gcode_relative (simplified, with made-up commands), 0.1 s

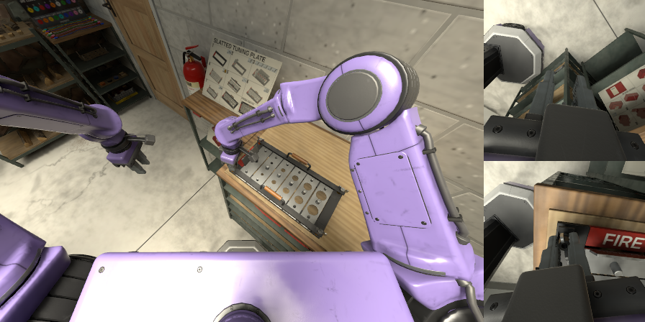R 454 35 55, 0 0 -100, 94 -35 0, 15. L 409 354 130, -1 0 -100, 100 -4 -1, 28. Base. Head 0 58. Camera 119 0 628, 53 0 -85, 0 -100 0

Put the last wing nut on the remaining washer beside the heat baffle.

T1 G91 G1 X0.0 Y0.0 Z0.0 A0.0 B0.0 C0.0 S8.2
